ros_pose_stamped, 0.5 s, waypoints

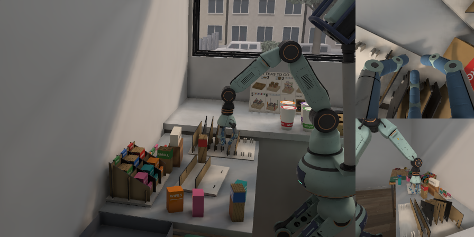R 439 -11 99, 1 0 -100, 98 -18 1, 25, tips 0 -21 146, 17 10 146, -17 10 146. Base. Camera 542 1759 750, 8 -95 -29, -100 -8 1
pose: {position: {x: 0.4395, y: -0.0106, z: 0.0987}, orientation: {x: 0.767, y: 0.642, z: 0.005, w: 0.003}}
gripper: {position: 0.0245}
thumb: {thumb_x: 0.0000, thumb_y: -0.0206, thumb_z: 0.1464}
index: {index_x: 0.0174, index_y: 0.0101, index_z: 0.1463}
middle: {middle_x: -0.0174, middle_y: 0.0101, middle_z: 0.1460}
base: {forward: 0.0000, left: 0.0000, turn_left: 0.000}

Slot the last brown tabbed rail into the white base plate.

pose: {position: {x: 0.3690, y: -0.1695, z: 0.0867}, orientation: {x: 0.758, y: 0.652, z: 0.000, w: 0.004}}
thumb: {thumb_x: 0.0000, thumb_y: -0.0202, thumb_z: 0.1461}
index: {index_x: 0.0175, index_y: 0.0101, index_z: 0.1462}
middle: {middle_x: -0.0175, middle_y: 0.0101, middle_z: 0.1460}
